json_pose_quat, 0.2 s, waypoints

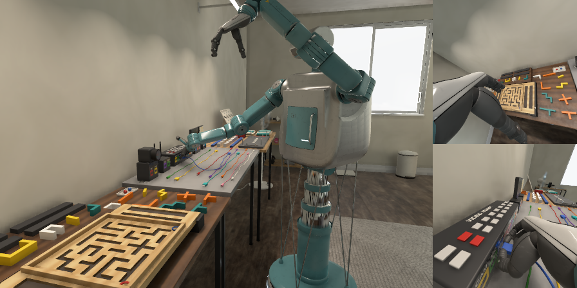R 502 -652 34, 42 -45 -79, -66 -75 7, 6, tips 17 32 107, 18 61 109, 6 45 62. L 557 100 574, 0 0 -100, -100 0 0, 96, tips 15 12 123, 21 -106 124, 4 -106 125. Base. Camera 1046 1026 436, -42 -89 -18, -90 43 0
{"right": {"position": [0.502, -0.652, 0.034], "rotation": [0.145, 0.890, -0.321, 0.290], "gripper": 0.006, "thumb": [0.017, 0.032, 0.107], "index": [0.018, 0.061, 0.109], "middle": [0.006, 0.045, 0.062]}, "left": {"position": [0.557, 0.100, 0.574], "rotation": [0.001, 0.707, -0.707, 0.001], "gripper": 0.096, "thumb": [0.015, 0.012, 0.123], "index": [0.021, -0.106, 0.124], "middle": [0.004, -0.106, 0.125]}, "base": [0.000, 0.000, 0.000]}

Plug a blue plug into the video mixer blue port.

{"right": {"position": [0.505, -0.657, 0.035], "rotation": [0.141, 0.894, -0.305, 0.298], "gripper": 0.000, "thumb": [0.021, 0.058, 0.088], "index": [0.025, 0.034, 0.089]}, "left": {"position": [0.559, 0.099, 0.574], "rotation": [0.000, 0.707, -0.707, 0.000]}}
